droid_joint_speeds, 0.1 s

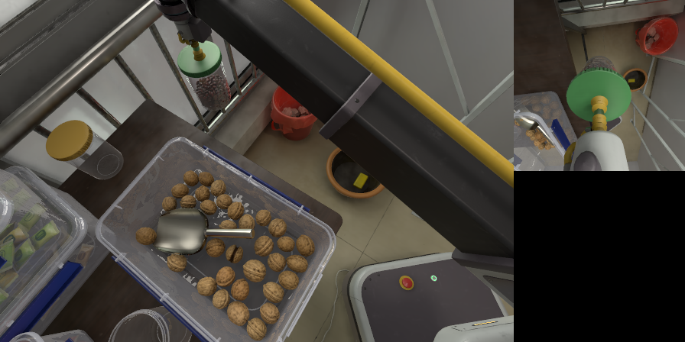R joints -40 106 220 216 0 -106 -13, 729 559 917, 0 0 -100, 79 -61 0, 0. Torso joints 357. Camera 293 472 1279, 40 3 -91, -16 -98 -10

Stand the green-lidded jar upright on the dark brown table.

[-0.19, -0.03, 0.059, 0.059, 0.00, 0.03, 0.19, 1.00, 0.000]
